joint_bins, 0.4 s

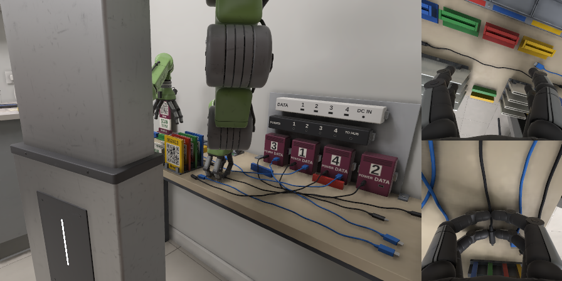R joints -28 -27 48 75 141 119 -5, 370 -37 -1, 0 2 -100, -99 13 1, 0, tips 18 -9 131, 18 7 132, -18 13 131, -18 -14 131. L joints 17 41 -17 96 75 -165 149, 559 342 143, 2 1 -100, 1 -100 -1, 126, tips 18 74 147, 18 -74 147, -18 -74 147, -18 74 147. Torso joints 736. Base. Camera -404 -408 367, 85 45 -26, 47 -88 2

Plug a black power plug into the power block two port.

128 128 128 128 128 128 128 1 128 139 118 128 112 112 128 109 115 128 147 115 128 128 128 128 128 128 128 255 128 128 128 128 128 128 128 128 128 128 128 128 128 128 128 128
